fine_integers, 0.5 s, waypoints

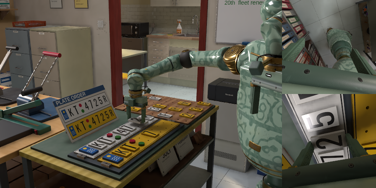R 399 -559 67, 0 2 -100, -56 83 1, 75. L 365 266 357, 0 0 -100, 0 -100 0, 110. Base. Camera 939 810 629, -37 -89 -28, -92 38 -1
39901,-55901,6697,-9143,29994,258,7493,36513,26592,35666,31416,-3,-41,11000,0,0,0

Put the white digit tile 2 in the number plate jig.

40979,-55798,5894,-9023,29900,18,6496,36443,26620,35679,31406,2,-14,11000,-18,21,0
